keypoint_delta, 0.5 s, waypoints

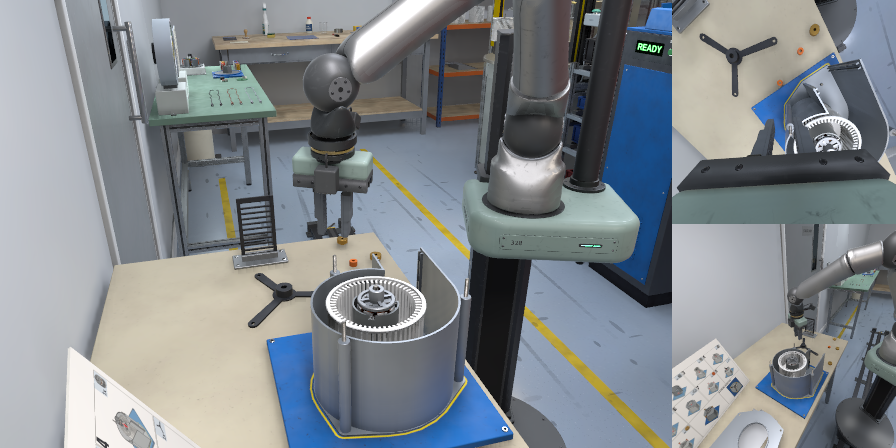R -10 359 765, -1 100 7, 97 2 -25, 26. Base. Camera 586, -1 42 91, 100 2 0

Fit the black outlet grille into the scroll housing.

R408517671513501513486501468 B500500500
